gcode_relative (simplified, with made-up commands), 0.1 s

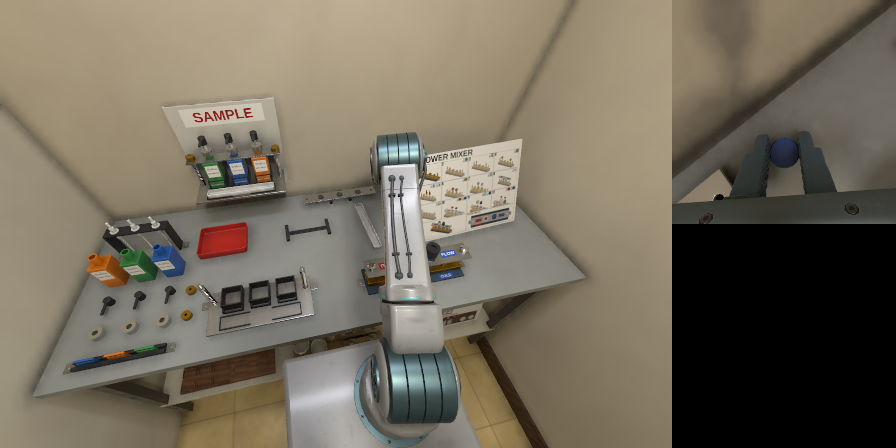R 768 -248 42, 47 -33 -82, -58 -82 0, 23. Base. Head -12 49. Camera 1 133 736, 65 -13 -75, -20 -98 0

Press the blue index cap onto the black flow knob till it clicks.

G91 G1 X-16.0 Y11.4 Z12.0 A0.0 B0.1 C-1.2 S0.2
